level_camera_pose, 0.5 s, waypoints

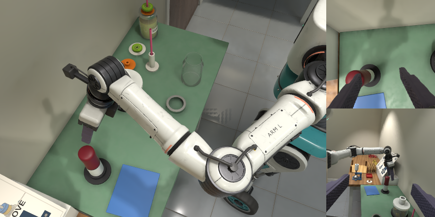R 291 424 838, -57 12 -81, -82 1 58, 128. L -195 693 358, -31 95 3, 29 7 95, 78. Base. Camera 897, 0 86 51, 100 0 0
R573606460443512419418501558128 L451673339469595503529507595078 B500500500

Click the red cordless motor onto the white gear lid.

L447672324463593496490501600078
